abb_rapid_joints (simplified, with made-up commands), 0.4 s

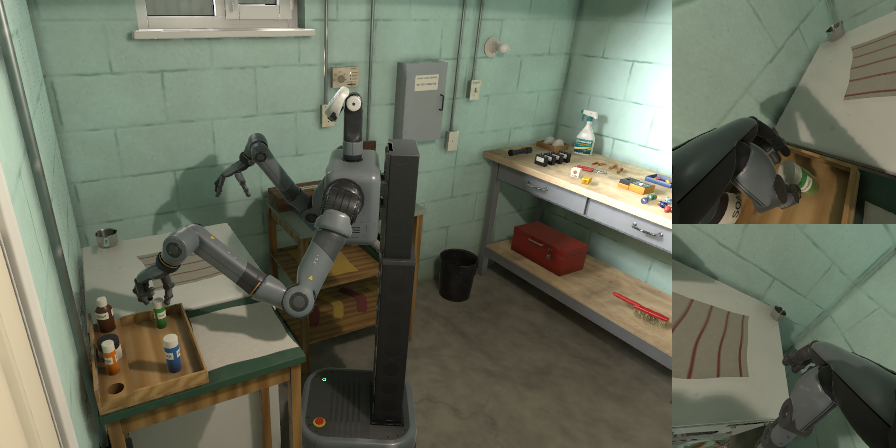R joints 22 22 -2 131 19 -112 21, 517 -251 191, 0 0 -100, 100 0 0, 96, tips 17 -13 122, 29 106 123, 6 107 125, -18 107 121. L joints 17 33 7 108 35 -88 2, 587 372 102, 0 0 -100, -99 14 0, 40, tips 17 -18 124, 26 -75 125, 6 -75 125, -13 -40 67. Torso joints 648. Base. Camera 19 1542 886, 5 -91 -41, -100 -6 1
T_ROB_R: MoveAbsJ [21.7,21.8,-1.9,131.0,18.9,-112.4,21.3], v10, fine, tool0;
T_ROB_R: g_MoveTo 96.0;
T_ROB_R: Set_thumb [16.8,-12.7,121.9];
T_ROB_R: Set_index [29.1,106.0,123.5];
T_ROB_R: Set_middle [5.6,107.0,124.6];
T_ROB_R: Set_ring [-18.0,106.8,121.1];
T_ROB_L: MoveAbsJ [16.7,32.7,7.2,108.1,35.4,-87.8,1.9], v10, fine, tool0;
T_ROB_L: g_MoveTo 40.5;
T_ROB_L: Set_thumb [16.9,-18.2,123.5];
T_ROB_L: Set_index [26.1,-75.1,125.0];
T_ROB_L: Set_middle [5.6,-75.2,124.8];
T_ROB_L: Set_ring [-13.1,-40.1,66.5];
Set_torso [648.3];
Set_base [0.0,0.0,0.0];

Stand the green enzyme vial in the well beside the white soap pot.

T_ROB_L: MoveAbsJ [15.8,32.2,6.8,107.8,34.9,-86.6,1.6], v30, fine, tool0;
T_ROB_L: g_MoveTo 10.3;
T_ROB_L: Set_thumb [16.8,-29.0,122.6];
T_ROB_L: Set_index [25.4,-63.5,124.2];
T_ROB_L: Set_middle [5.6,-65.2,124.0];
T_ROB_L: Set_ring [-13.3,-40.2,66.0];
